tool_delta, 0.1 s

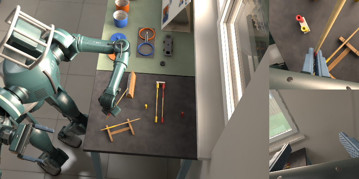R -316 1207 523, 97 11 -22, -23 12 -97, 110. L -90 1564 880, 6 95 30, 74 16 -66, 6. Base. Camera 2466, 2 84 54, 100 -2 0

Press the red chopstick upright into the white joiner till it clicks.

R501500500 L512483495502516491494 B500500500
